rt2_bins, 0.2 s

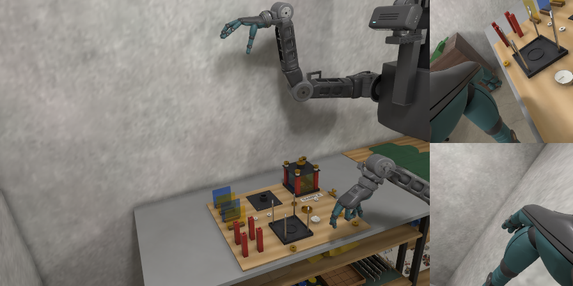R 666 -286 709, 59 -6 -80, 80 -7 59, 96, tips 15 -12 123, 21 106 124, 4 106 125, -13 107 122. L 468 159 105, 0 0 -100, -100 0 0, 96, tips 15 12 123, 24 -105 124, 6 -106 125, -10 -39 71. Base. Camera 1131 877 830, -25 -88 -39, -94 32 -10

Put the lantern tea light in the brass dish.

0 128 128 128 128 128 128 0 128 128 128 128 128 128 128 128 128 128 128 128 129 127 128 128 128 128 0 128 128 128 128 128 128 128 128 128 127 127 126 128 128 128
